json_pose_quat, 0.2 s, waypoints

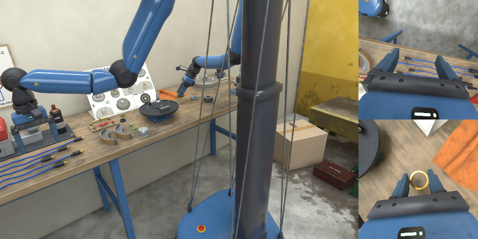R 548 -123 65, 31 48 -82, 84 -54 0, 49. L 243 703 181, 0 0 -100, 0 100 0, 94. Base. Camera -630 731 569, 74 -52 -43, -61 -79 -8
{"right": {"position": [0.548, -0.123, 0.065], "rotation": [0.143, -0.839, -0.455, -0.262], "gripper": 0.049}, "left": {"position": [0.243, 0.703, 0.181], "rotation": [0.000, 0.000, -1.000, 0.000], "gripper": 0.094}, "base": [0.000, 0.000, 0.000]}

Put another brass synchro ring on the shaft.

{"right": {"position": [0.534, -0.159, 0.094], "rotation": [0.132, -0.859, -0.422, -0.258], "gripper": 0.039}, "left": {"position": [0.242, 0.703, 0.181]}, "base": [0.000, 0.000, 0.001]}
